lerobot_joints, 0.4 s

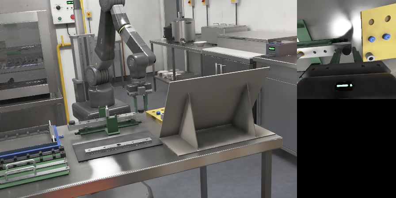R joints -12 33 100 0 47 24, 483 27 64, 0 0 -100, 19 98 0, 37. Torso joints 469. Base. Camera 1858 -686 524, -85 47 -26, 50 86 -8
{"j1.pos": -12.5, "j2.pos": 32.5, "j3.pos": 100.4, "j4.pos": -0.2, "j5.pos": 47.3, "j6.pos": 23.6, "grip.pos": 33, "t1.pos": 469.5, "forward.pos": 0.0, "left.pos": 0.0, "turn_left.pos": 0.0}

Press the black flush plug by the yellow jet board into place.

{"j1.pos": -12.4, "j2.pos": 31.9, "j3.pos": 100.1, "j4.pos": -0.1, "j5.pos": 48.2, "j6.pos": 23.5, "grip.pos": 34, "t1.pos": 469.6, "forward.pos": 0.0, "left.pos": -0.1, "turn_left.pos": 0.0}
